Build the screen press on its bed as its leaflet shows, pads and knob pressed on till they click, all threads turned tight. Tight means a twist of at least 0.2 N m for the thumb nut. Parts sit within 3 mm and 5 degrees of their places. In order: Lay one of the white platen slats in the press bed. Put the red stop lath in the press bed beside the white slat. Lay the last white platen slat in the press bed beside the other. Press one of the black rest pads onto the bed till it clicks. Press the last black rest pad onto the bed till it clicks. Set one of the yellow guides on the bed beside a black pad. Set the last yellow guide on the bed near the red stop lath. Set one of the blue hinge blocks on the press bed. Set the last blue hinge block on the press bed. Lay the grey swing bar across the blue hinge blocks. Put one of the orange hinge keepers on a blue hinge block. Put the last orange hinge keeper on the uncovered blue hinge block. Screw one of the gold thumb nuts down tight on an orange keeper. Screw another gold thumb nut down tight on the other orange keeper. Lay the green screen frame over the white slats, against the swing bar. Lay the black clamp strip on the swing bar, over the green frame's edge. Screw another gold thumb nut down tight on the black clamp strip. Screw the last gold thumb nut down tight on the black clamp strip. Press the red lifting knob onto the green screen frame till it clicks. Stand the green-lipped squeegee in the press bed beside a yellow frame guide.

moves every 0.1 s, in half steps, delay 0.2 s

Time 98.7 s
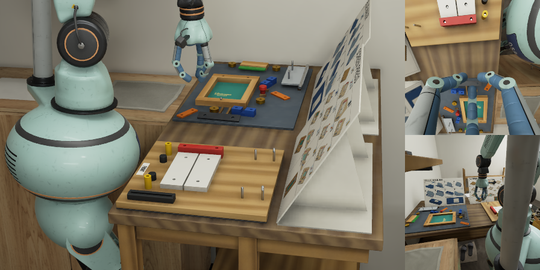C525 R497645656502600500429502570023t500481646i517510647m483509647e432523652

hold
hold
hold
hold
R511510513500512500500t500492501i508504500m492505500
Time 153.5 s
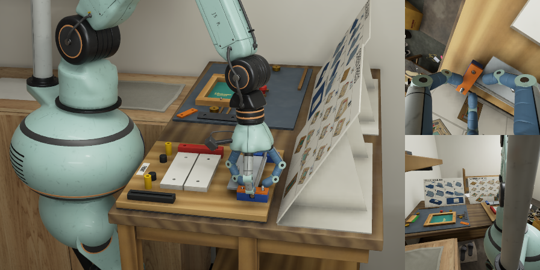C525 R527680569504598483523515596038t500473633i524514633m477513632e486549615

R500462503
R501438506500502500500i500500499
R502424514500506500500
R511440550502518497500
R522466589506532495500
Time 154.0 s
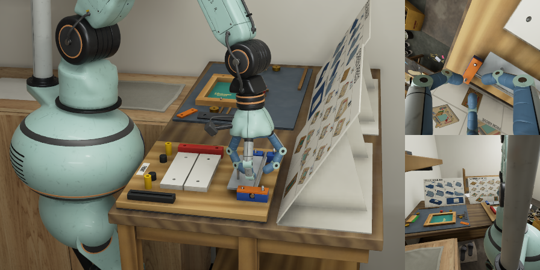C525 R528668571505598483525515596037t500473633i523513633m477513633e480542621

R527486610507542493500
R524498618507544493500
R517504620507544493500
R511504623509546491500
R502502622510548493500
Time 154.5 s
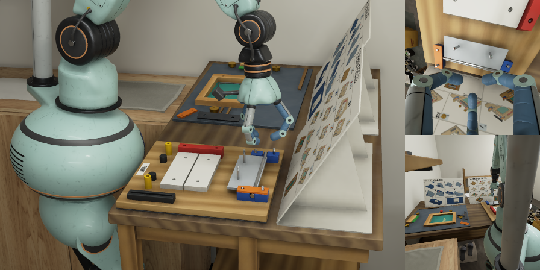C525 R533663596505599486555509583037t500473633i523513632m477513633e478538632

R495502624509548494500
R485502624511550495500
R479502623511552495500
R470502618510552497500
R462502615510550497500
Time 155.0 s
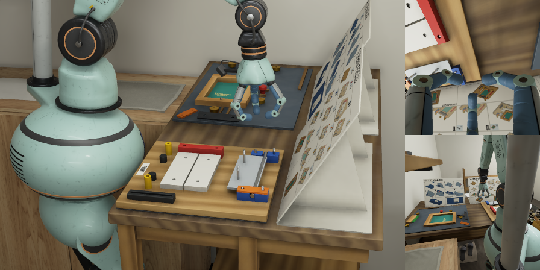C525 R531664633505599491589499545037t500473633i523513632m477513633e474534649

R453500614510552497500
R444500613510556500500
R436500604509556501500
R428500598509556501500
R419498592509558501500
